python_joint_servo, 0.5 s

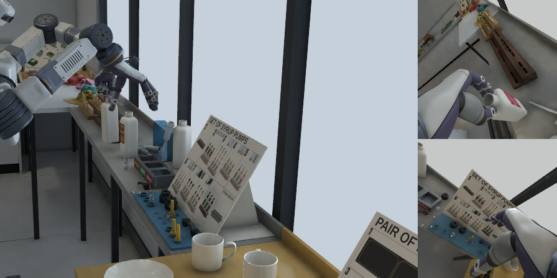R joints 12 92 24 115 -88 89 -154, 428 -427 336, 0 0 -100, 100 0 0, 96, tips 15 -12 123, 21 106 124, 4 106 125, -13 107 122, -28 104 102. L joints 130 40 -130 103 95 -104 143, 513 320 218, 0 0 -100, 7 -100 0, 24, tips 15 -27 124, 24 -66 125, 6 -66 125, -10 -42 56, -22 -42 51. Torso joints 632. Base. Camera 44 -1988 659, 36 90 -25, 93 -36 4
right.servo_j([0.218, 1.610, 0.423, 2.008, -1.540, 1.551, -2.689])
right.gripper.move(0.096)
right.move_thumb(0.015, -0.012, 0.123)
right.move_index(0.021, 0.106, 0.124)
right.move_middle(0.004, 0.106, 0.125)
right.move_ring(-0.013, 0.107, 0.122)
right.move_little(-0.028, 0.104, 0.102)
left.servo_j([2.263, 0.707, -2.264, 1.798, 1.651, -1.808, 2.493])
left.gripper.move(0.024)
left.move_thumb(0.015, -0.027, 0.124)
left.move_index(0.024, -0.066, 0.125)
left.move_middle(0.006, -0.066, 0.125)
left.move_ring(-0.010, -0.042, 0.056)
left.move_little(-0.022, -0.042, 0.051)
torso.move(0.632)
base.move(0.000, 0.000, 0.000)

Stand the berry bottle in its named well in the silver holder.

right.servo_j([0.218, 1.613, 0.423, 2.006, -1.538, 1.550, -2.690])
left.servo_j([2.405, 0.678, -2.119, 2.115, 1.645, -1.739, 2.294])
left.gripper.move(0.009)
left.move_thumb(0.017, -0.049, 0.117)
left.move_index(0.022, -0.054, 0.122)
left.move_middle(0.006, -0.056, 0.121)
left.move_ring(-0.010, -0.043, 0.056)
